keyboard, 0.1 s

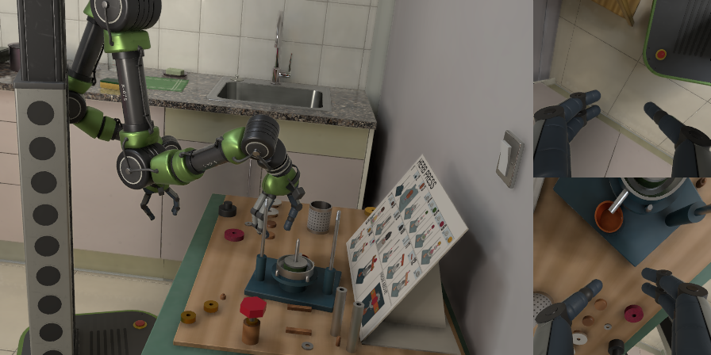R 73 587 1236, -2 100 -1, -81 -2 -59, 54, tips 0 -36 145, 12 35 147, -12 34 147. L -281 860 1853, 23 97 8, -92 25 -30, 59, tips 0 39 145, 12 -37 146, -12 -37 146. Base. Camera 1500, 3 35 94, 100 -9 0

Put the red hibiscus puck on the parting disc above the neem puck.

R> a15 f3 w15 q2
